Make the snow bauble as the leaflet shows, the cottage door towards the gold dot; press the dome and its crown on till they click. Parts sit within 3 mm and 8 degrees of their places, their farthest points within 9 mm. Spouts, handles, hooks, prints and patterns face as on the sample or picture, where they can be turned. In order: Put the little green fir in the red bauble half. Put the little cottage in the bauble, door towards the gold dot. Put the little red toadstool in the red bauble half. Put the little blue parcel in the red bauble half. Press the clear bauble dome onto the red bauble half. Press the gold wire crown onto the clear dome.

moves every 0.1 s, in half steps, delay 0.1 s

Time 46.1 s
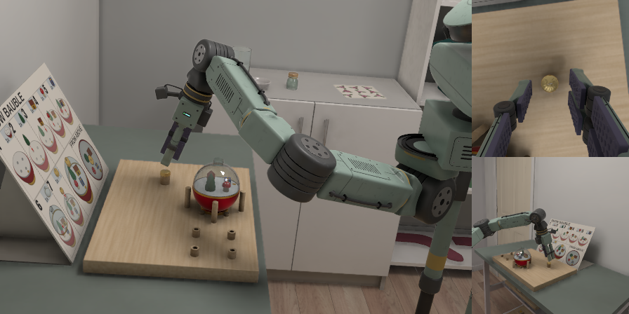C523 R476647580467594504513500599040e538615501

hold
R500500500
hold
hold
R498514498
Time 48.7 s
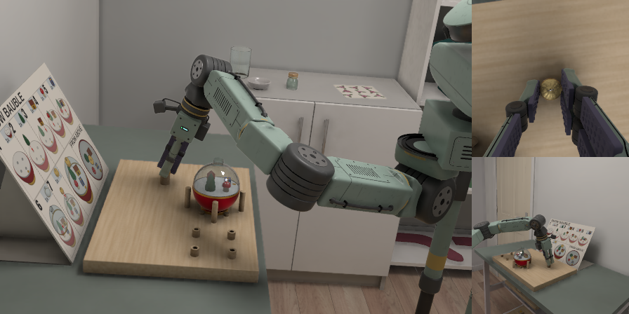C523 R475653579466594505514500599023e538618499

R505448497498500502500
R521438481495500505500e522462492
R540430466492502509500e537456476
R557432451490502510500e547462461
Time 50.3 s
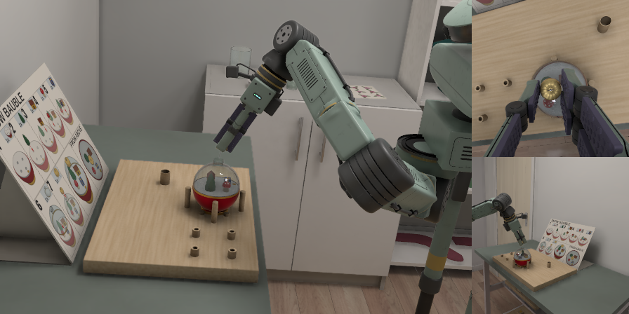C523 R506625553450586492516519597023e564606479

hold
R500502500
R500506500
R500508502
R499510504500502500500
R501510504502502500500
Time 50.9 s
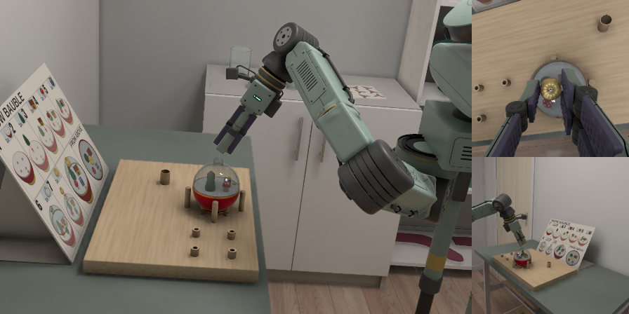C523 R506626553450586492516518597023e564606479

R502508500507502505500
R501508496513502508500
R501508494514502511500
R501510494516502513500
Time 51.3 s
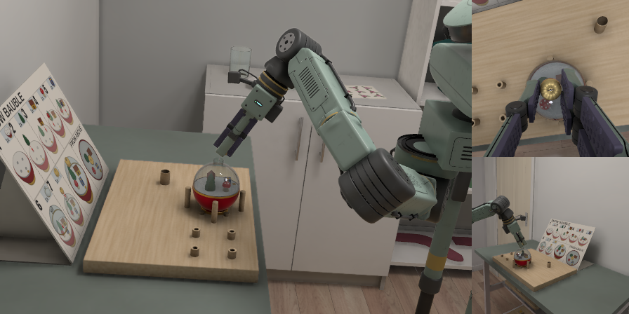C523 R506628553447585497517514597023e565610476

R501508494516502513500
R501508496513502508500
R500508498e512512490
R498508500
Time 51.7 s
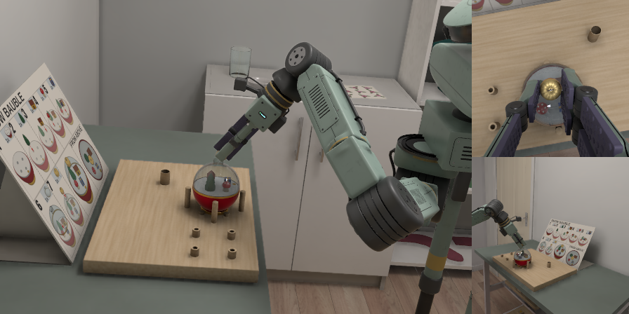C523 R506630552441580507518505598023e569619470

R496506501
R494502501499500496500
R492500499500500488500
R494500499499500480500
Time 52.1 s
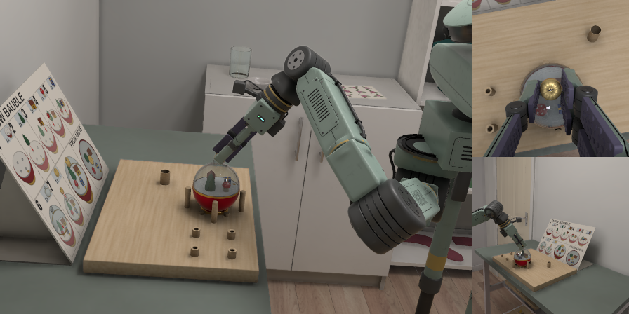C523 R505631552441581507518505598023e569619470

R496504501500500474500
R498506502501500472500
R498506500499500469500
R498506500500500478500
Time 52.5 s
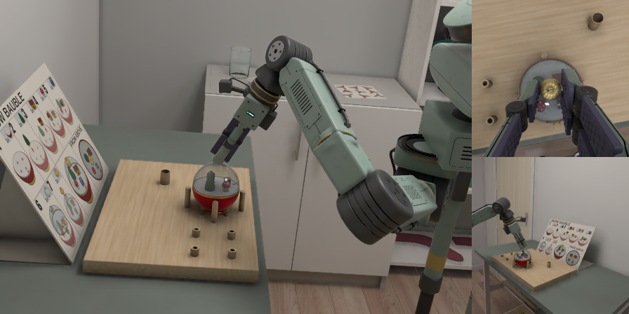C523 R504632552457590507519501598023e564617474

R500502500500500490500
hold
hold
R500508500
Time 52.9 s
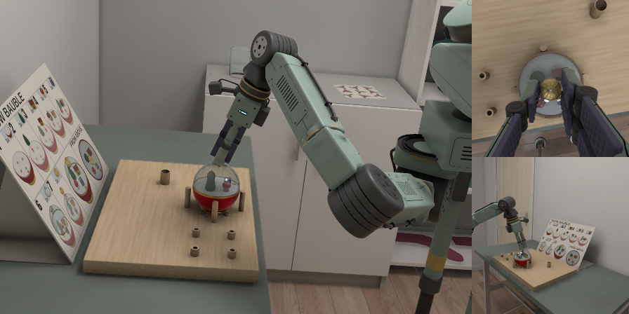C523 R504633552466594507519500598023e561616476

R500516500e503504496
R500520500e505502495
R500524500e503506496
R500528500
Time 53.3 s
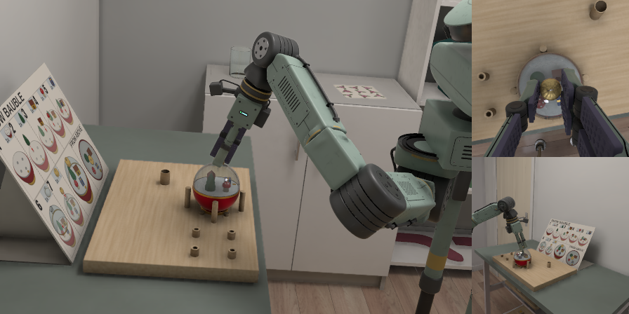C523 R504633552465593507518500598023e562616475

R500530500499500496500
R500518500
R500506500
R500504500
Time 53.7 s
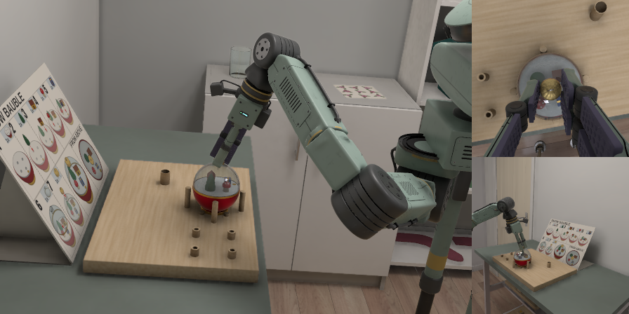C523 R504633552464593507518500598023e562616475

hold
hold
R500500500500500500500
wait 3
R500500500500500500510
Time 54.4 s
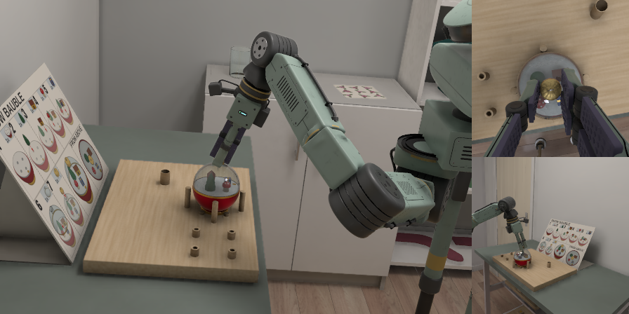C523 R504633552466594507518500598023e562616476

R500500500500500500508
hold
hold
R500496500
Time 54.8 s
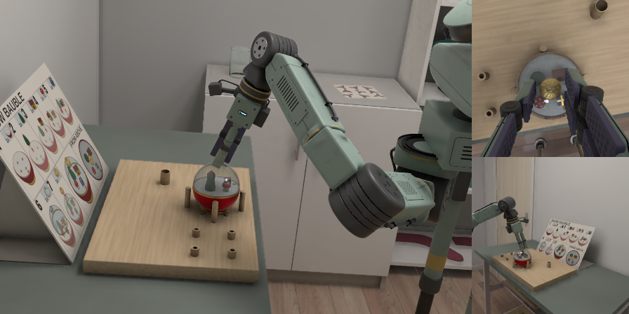C523 R504633552466594506518500598031e562616476

R500486500
R502472500500500500519
R504460501
R512450500
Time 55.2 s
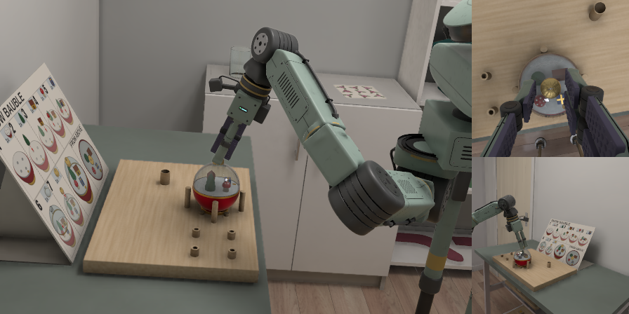C523 R504630552466594506518500598032e561614477

R529446499501500504500e518472501
R543446497501500508500e529472495
R549444496500500510500e532474493
R545452498501500508500
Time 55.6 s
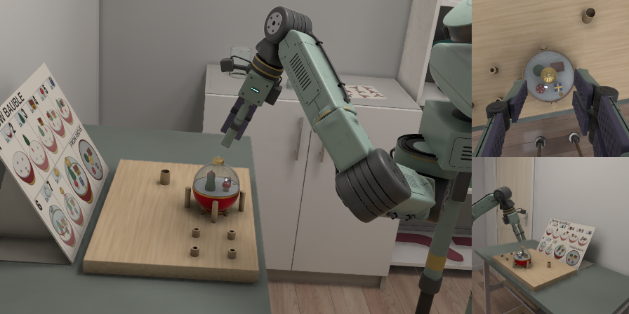C523 R510619552463593507518500598050e564609477

R533466499501500506500
R518480499
R508492499
hold
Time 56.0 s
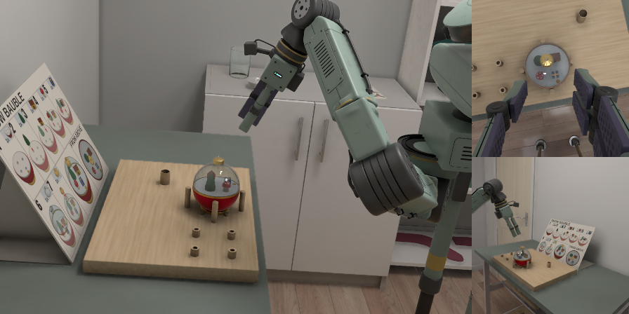C523 R517611551458591508518500598050e568606476

hold
hold
hold
hold
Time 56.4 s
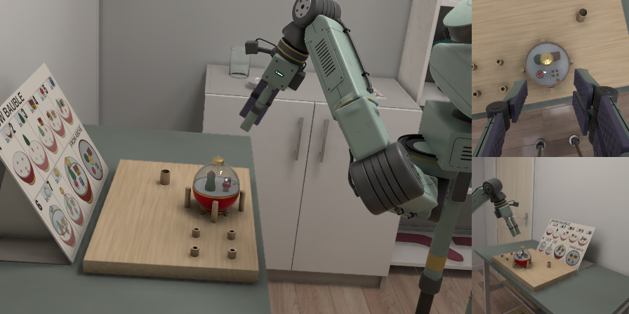C523 R517611551459591507518500598050e568606476

hold
hold
hold
hold
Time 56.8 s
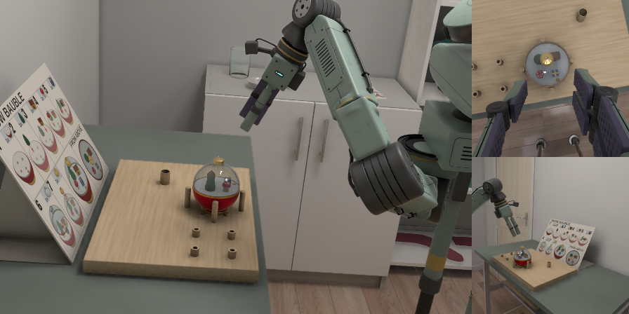C523 R517611551459591507518500598050e568606476

done
